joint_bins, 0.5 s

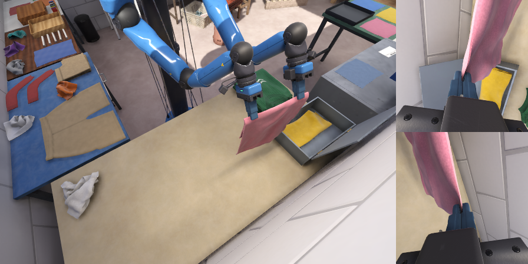R joints -23 48 90 -19 -106 -68, 700 -35 1238, 58 -10 -81, 80 -15 59, 4. L joints -1 47 92 6 -103 -96, 736 177 1239, 58 -10 -81, -79 14 -59, 4. Torso joints 756. Base. Camera 933 -408 1792, -46 25 -85, 56 82 -6

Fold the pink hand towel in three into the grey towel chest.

131 126 134 130 125 126 0 124 128 131 125 126 130 0 128 148 214 143
